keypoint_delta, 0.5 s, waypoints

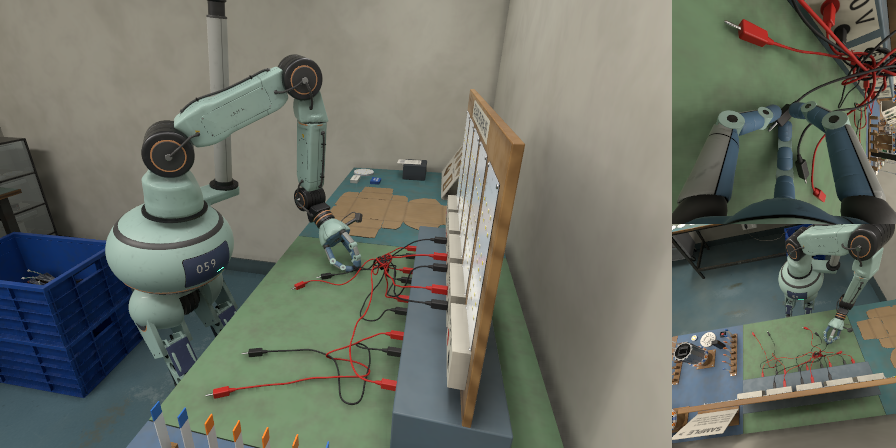R 47 539 937, 52 59 -62, -48 -40 -78, 12, tips 0 -12 145, 13 8 147, -12 8 146. Base. Camera 556, 0 40 92, 100 1 0

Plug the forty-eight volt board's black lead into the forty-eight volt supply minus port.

R499495501493495490505505509t500505498i487493493m508493496
